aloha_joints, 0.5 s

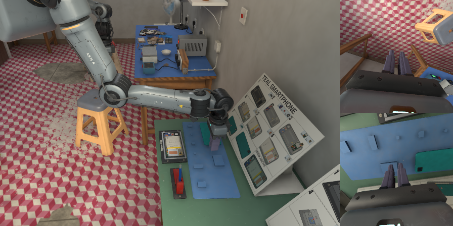R joints 8 14 61 75 -19 -90 7, 292 -664 63, 1 -1 -100, 77 64 0, 13. L joints 74 18 -102 85 -72 -13 119, 455 70 136, -1 0 -100, 62 79 -1, 15. Torso joints 588. Base. Camera -405 -906 721, 68 44 -58, 56 -83 3
[1.293, 0.312, -1.777, 1.483, -1.257, -0.231, 2.069, 0.16, 0.143, 0.251, 1.067, 1.306, -0.330, -1.579, 0.117, 0.14, 0.588, 0.000, 0.000, 0.000]

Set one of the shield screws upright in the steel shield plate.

[1.293, 0.312, -1.777, 1.484, -1.257, -0.231, 2.069, 0.16, 0.132, 0.242, 1.117, 1.346, -0.349, -1.619, 0.088, 0.14, 0.588, 0.000, 0.000, 0.000]
